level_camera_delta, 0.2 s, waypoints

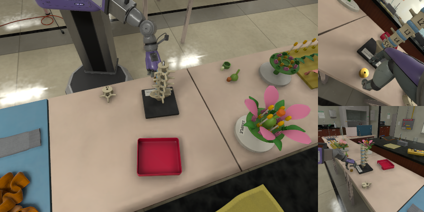R 30 721 614, 1 100 -1, 28 -1 -96, 57, tips 15 12 122, 24 84 123, 6 84 123, -8 31 78, -18 32 68. Base. Camera 1551, 5 86 51, 100 -6 0

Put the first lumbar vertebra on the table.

R500470497497520495501t500500500i500499500m500500500r500500500l500501503 B500500500
